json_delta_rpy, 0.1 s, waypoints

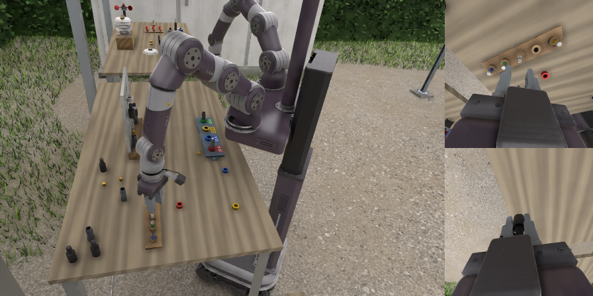R 419 -380 130, -1 1 -100, 86 51 -1, 24. L 219 521 87, 1 -1 -100, 0 -100 1, 32. Base. Camera -189 1074 815, 27 -76 -59, -92 -39 8

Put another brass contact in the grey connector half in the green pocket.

{"right": {"position": {"x": 0.3, "y": -0.5, "z": -0.3}, "rotation": {"roll": -0.1, "pitch": -0.1, "yaw": -0.7}, "grip": 0.15}, "left": {"position": {"x": -7.4, "y": 36.2, "z": -7.4}, "rotation": {"roll": 0.3, "pitch": 0.6, "yaw": 0.1}}, "base": {"forward": 0.1, "left": -0.1, "turn_left": 0.0}}
